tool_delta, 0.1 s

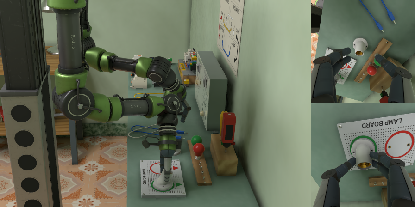R 48 846 1252, -1 100 -1, -3 1 100, 29, tips 0 -23 145, 12 23 147, -12 23 147. L 84 775 1513, 0 100 0, 90 0 43, 57, tips 0 38 145, 12 -36 146, -12 -36 146. Base. Camera 906, 1 42 91, 100 -1 0

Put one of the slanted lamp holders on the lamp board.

R500501503500499499485t500510497i500491498m500491498 L500500500500500500501t500500500i500499500m500499500 B500500500
